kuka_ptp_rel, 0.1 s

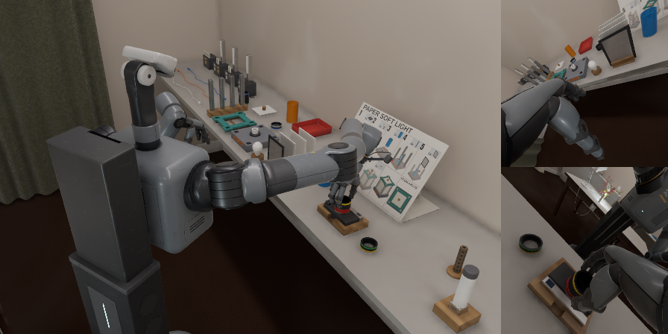R joints 78 60 -82 65 121 -109 -141, 557 -347 84, 1 1 -100, -95 31 0, 55, tips 16 11 123, 27 82 124, 6 82 125, -13 40 66. L joints 14 22 -11 143 14 -115 29, 457 207 170, 0 0 -100, -100 0 0, 96, tips 17 13 122, 29 -106 123, 6 -107 125, -18 -107 121. Torso joints 592. Base. Camera -591 -727 902, 72 47 -51, 55 -84 0

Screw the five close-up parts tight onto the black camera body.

R: PTP_REL {A1 -0.01, A2 0.00, A3 0.02, A4 0.07, A5 0.01, A6 0.03, A7 0.07}
R: GRIP(46.1)
R: SET_thumb({thumb_x 0.5, thumb_y 2.5, thumb_z 0.0})
R: SET_index({index_x 0.1, index_y -2.4, index_z 0.0})
R: SET_middle({middle_x 0.0, middle_y -2.6, middle_z 0.0})
